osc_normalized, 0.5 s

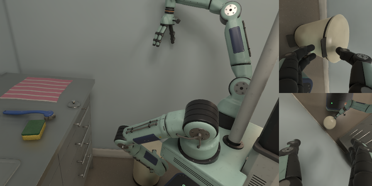R 599 -231 1206, 0 0 -100, 0 100 0, 152, tips 0 -92 177, 15 90 178, -15 90 178. L 419 -50 375, 56 -52 -64, 47 -44 77, 65, tips 0 44 177, 15 -43 178, -15 -43 178. Camera -138 784 1442, 60 -66 -46, -71 -70 9

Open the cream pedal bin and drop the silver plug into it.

[0.000, 0.000, 0.000, 0.000, 0.000, 0.000, -1.00, 0.000, 0.000, 0.000, 0.000, 0.000, 0.000, 0.000, 0.000, 0.000, 0.141, -0.106, 0.078, 0.000, 0.000, 0.000, 0.15, 0.000, 0.000, 0.000, 0.000, 0.000, 0.000, 0.000, 0.000, 0.000]
